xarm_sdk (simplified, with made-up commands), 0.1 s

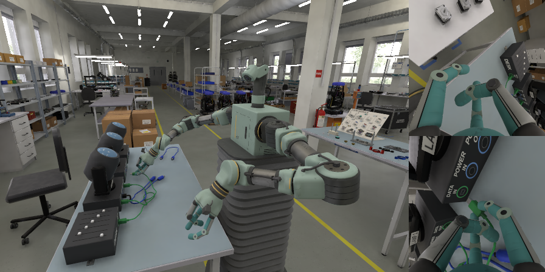R 645 -336 900, 66 -3 -75, -75 3 -66, 22, tips 0 28 102, 14 2 149, -15 2 149. L 465 377 1018, 64 1 -77, 77 0 64, 35, tips 0 -28 102, 21 -12 147, -21 -13 147. Base. Camera 574 932 1505, -27 -92 -29, -96 28 1
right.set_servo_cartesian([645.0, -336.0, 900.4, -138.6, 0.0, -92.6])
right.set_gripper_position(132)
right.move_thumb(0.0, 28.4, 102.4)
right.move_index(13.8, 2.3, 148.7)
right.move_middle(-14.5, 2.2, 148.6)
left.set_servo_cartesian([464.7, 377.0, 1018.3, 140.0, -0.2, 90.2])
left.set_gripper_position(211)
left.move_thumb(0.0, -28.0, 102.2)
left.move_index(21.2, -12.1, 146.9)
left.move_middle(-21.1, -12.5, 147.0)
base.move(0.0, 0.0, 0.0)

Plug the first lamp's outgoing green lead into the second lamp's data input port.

right.set_servo_cartesian([661.0, -338.5, 894.9, -138.1, 0.3, -90.5])
right.set_gripper_position(43)
right.move_thumb(0.0, 28.4, 101.5)
right.move_index(-4.7, 0.2, 140.4)
right.move_middle(4.5, 0.2, 140.5)
left.set_servo_cartesian([465.2, 377.3, 1018.0, 140.0, -0.2, 90.2])
left.set_gripper_position(212)
left.move_thumb(0.0, -28.8, 101.8)
left.move_index(21.4, -12.0, 147.0)
left.move_middle(-21.0, -12.6, 147.0)
